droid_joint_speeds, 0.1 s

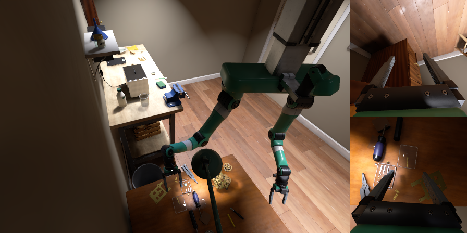R joints 61 25 82 -148 98 -73, 313 -500 826, 50 17 -85, 32 -95 0, 80. L joints 0 -6 79 0 -43 0, 329 199 637, 48 0 -88, 0 100 0, 80. Torso joints 344. Base. Camera 746 -509 1845, -72 1 -70, 0 100 1

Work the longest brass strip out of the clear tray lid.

[-0.42, -0.01, -0.19, -0.21, -0.44, 0.39, 0.00, 0.01, 0.00, 0.00, 0.00, 0.00, -0.01, 0.00, 0.000, 0.000, 0.000, 0.00]
